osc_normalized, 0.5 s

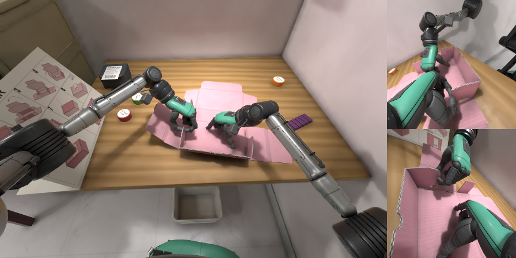R 518 -21 10, -7 7 -99, 63 77 1, 79, tips 14 -18 120, 15 108 123, 6 44 74, -10 40 66, -21 39 60. L 494 104 45, -26 -6 -96, -3 100 -5, 0, tips 19 -35 106, 20 -51 107, 6 -45 63, -10 -43 56, -22 -42 51. Base. Head 8 45. Camera 117 12 528, 63 10 -77, 15 -99 -1

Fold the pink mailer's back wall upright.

[0.000, 0.000, 0.000, 0.000, 0.000, 0.000, -0.32, 0.000, 0.000, 0.000, 0.000, 0.000, 0.000, 0.000, 0.000, 0.000, 0.000, 0.000, 0.000, 0.000, 0.000, 0.000, 0.358, -0.003, 0.287, 0.005, -0.338, 0.002, 0.78, -0.007, 0.039, 0.007, -0.013, -0.078, 0.001, 0.000, 0.015, 0.054, 0.001, 0.015, 0.041, 0.000, 0.012, 0.032, 0.000, 0.000, 0.000, 0.000, 0.000]
